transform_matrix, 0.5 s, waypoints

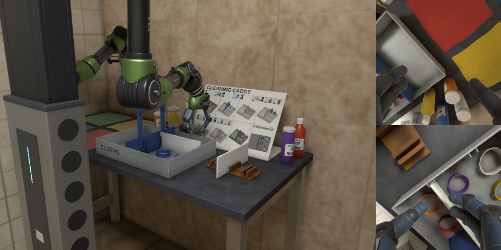R 423 -152 133, -5 5 -100, -87 49 7, 31, tips 0 -25 146, 12 23 147, -12 24 146. L 429 272 272, 0 0 -100, 70 71 0, 92, tips 0 55 145, 12 -54 146, -12 -54 146. Base. Camera -562 -895 489, 75 60 -26, 63 -78 0
right matrix: -0.497 -0.866 -0.053 0.423 -0.868 0.495 0.047 -0.152 -0.015 0.069 -0.997 0.133; gripper: 0.031; thumb: 0.000 -0.025 0.146; index: 0.012 0.023 0.147; middle: -0.012 0.024 0.146
left matrix: -0.709 0.705 -0.003 0.429 0.705 0.709 0.003 0.272 0.004 0.000 -1.000 0.272; gripper: 0.092; thumb: 0.000 0.055 0.145; index: 0.012 -0.054 0.146; middle: -0.012 -0.054 0.146
base: 0.000 0.000 0.000

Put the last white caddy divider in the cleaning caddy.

right matrix: -0.900 -0.436 -0.006 0.425 -0.435 0.898 0.062 -0.251 -0.022 0.059 -0.998 0.134; thumb: 0.000 -0.024 0.145; index: 0.012 0.024 0.147
left matrix: -0.709 0.705 -0.003 0.429 0.705 0.709 0.004 0.272 0.005 0.001 -1.000 0.272; thumb: 0.000 0.056 0.145
